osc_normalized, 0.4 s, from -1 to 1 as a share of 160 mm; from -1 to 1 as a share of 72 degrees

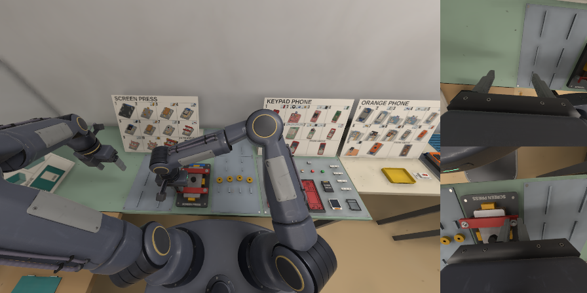R 289 191 60, 0 0 -100, -3 100 0, 15. L 336 456 141, -1 0 -100, 0 -100 0, 82. Base. Camera 48 5 665, 62 2 -79, 3 -100 0

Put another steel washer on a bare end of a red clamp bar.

[-0.001, 0.000, -0.019, 0.000, 0.000, 0.000, 0.82, 0.000, 0.000, 0.000, 0.000, 0.000, 0.000, -0.50, 0.000, 0.000, 0.000]
